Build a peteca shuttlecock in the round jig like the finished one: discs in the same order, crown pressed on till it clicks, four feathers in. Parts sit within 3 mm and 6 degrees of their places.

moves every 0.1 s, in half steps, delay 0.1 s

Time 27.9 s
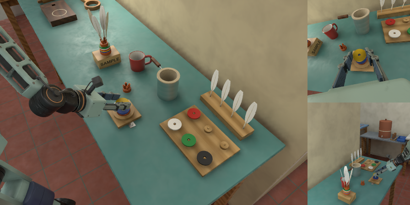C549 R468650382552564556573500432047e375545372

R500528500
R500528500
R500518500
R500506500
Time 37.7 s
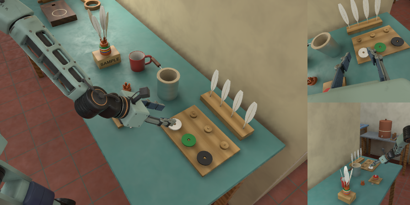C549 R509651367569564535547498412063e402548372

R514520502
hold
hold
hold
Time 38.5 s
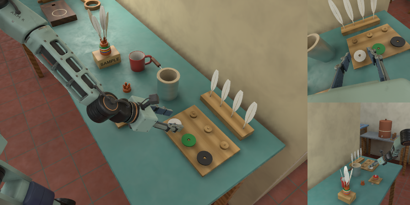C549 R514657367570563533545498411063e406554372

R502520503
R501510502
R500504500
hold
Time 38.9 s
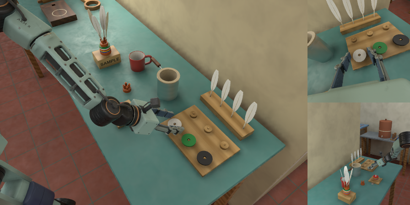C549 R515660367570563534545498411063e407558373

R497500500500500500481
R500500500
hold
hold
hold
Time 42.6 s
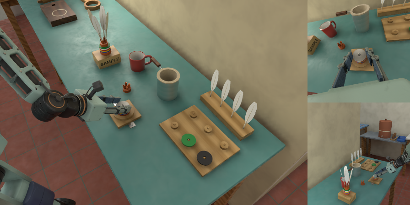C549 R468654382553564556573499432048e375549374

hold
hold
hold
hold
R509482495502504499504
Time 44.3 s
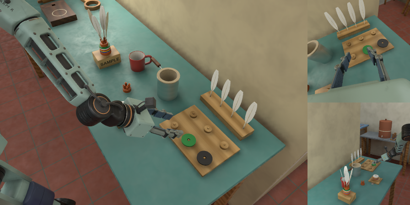C549 R515648354572563528537499407063e408547370

R537532491500508500500
R516520500
R504508502
hold
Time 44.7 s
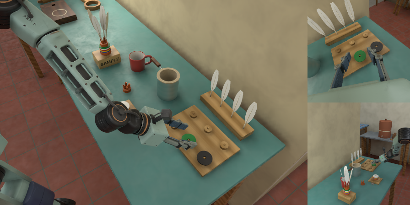C549 R525655351575563522529499404063e415554369

hold
R504510502
R508520504497500500500
R505524503
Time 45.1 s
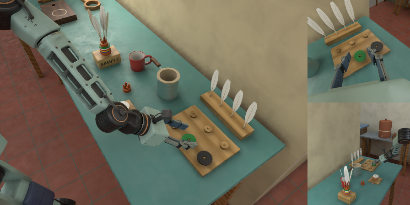C549 R525656351575563522529499404063e415555369

R502520503
R501512502
hold
hold
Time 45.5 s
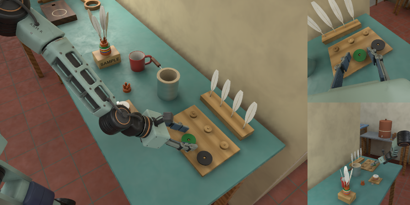C549 R526660352575563521529498404063e416559370

R499500498500500500480
hold
R500500500
hold
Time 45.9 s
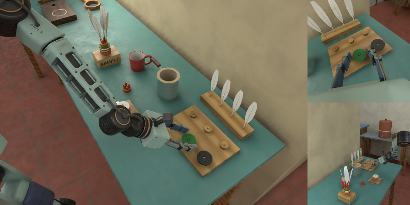C549 R526660351575563521529498404055e416559370

hold
hold
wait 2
R495484504
R486466508500496500500
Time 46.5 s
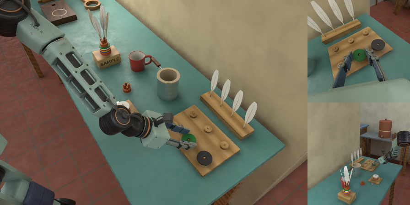C549 R526660351575563521529498404047e416559370

R459460522500488500500
R434466532500480500500
R418472542500476500500
R414478545501476502500
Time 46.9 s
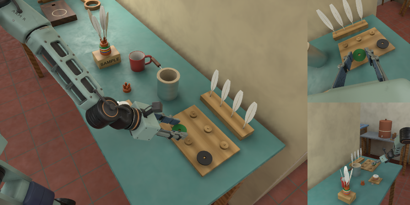C549 R515652357572563529539498408047e409552371

R411482545501476502500
R411486545500478500500
R409490546500478500500
R409492546500478500500
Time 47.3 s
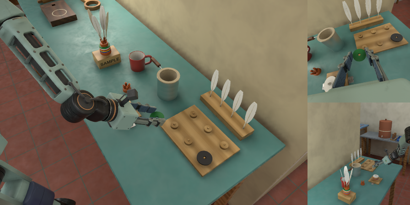C549 R496648367566563541554498416047e396547372

R411492545501480502500
R409492546501482502500
R415492541500480500500
R427496537500478500500
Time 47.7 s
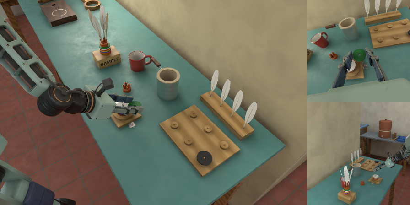C549 R477646377559563550565499424047e381543372

R451506526501484502500
R474516513501490502500
R489514506
R497506502
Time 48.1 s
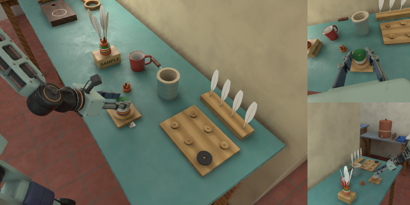C549 R468648382554563556573499431047e374543372

hold
R500500500
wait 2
R500506500
R500512500
R500516500
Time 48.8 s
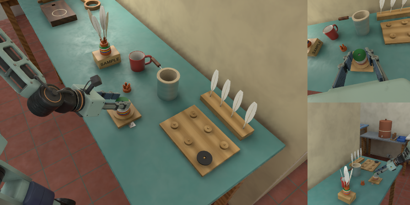C549 R467649382553563556573499432047e374544372

R500514500
R500514500
R500514500
hold
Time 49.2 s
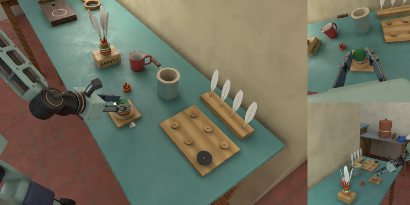C549 R467652382553563556573499432047e374547373

hold
R499502498
hold
R500502500500500500512
hold
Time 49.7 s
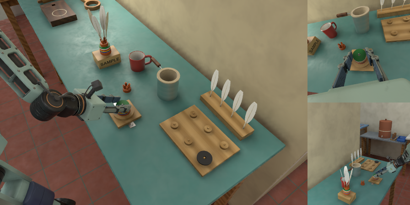C549 R467653382554563556573499432048e374549373

R500500500
hold
hold
hold
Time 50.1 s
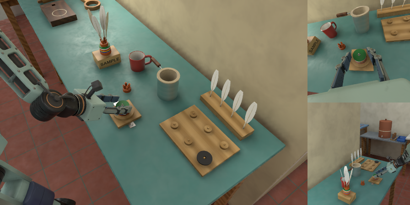C549 R467653382554563556573499432060e374549373

R501482504500498500488
R500464513500496500500
R495456539498488501500
R492460565497480500500
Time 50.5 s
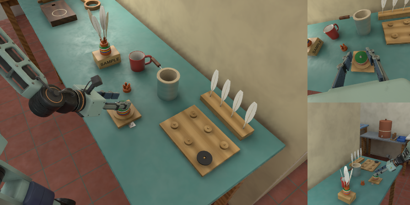C549 R467648384552563557575499433048e374545372

R490486584497476500500
R488514591498476501500e505512506
R492540583497478502500
R495550568498480501500
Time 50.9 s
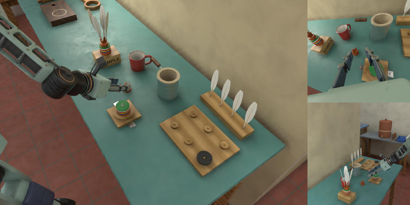C549 R466647402541565564585498447048e375541371

R500546546500488500500
R504534528
R503518510
R502506503
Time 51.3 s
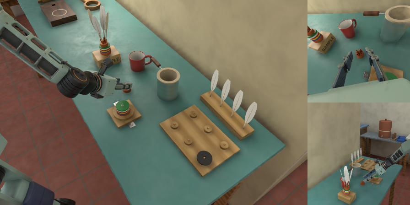C549 R466656411536565567589498454048e378549374

hold
hold
hold
R505512509500498500490
R508524519
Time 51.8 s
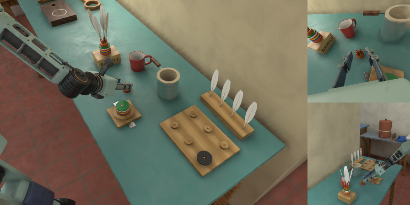C549 R466656412536565567589498454048e379550374

R508528519
R504524512
R504514505
hold
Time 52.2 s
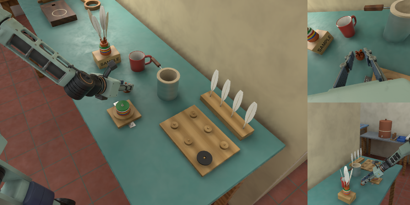C549 R468662415536565567589498454038e381555375

hold
R499500498498500501462
hold
hold
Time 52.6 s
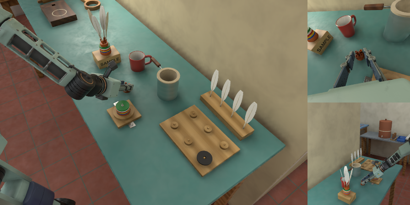C549 R468662415535566566589498454030e381555375

hold
hold
hold
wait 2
R502484496
